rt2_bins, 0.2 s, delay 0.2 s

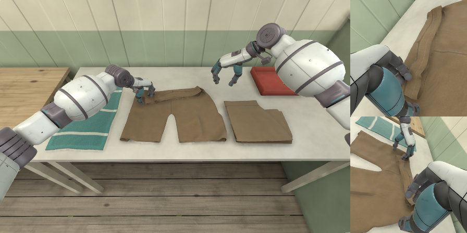R 748 -238 206, 0 0 -100, 35 94 0, 45, tips 21 26 153, 30 91 155, 5 91 154. L 789 166 48, 0 1 -100, -82 58 1, 56, tips 21 -20 153, 30 -96 154, 6 -96 155. Base. Head 0 52. Camera 137 0 715, 61 0 -79, 0 -100 0

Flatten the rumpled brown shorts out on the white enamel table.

0 128 128 128 128 128 128 160 128 128 128 128 128 128 128 128 128 128 128 128 128 128 128 135 128 128 128 128 128 128 128 128 128 128 128 128 128 128
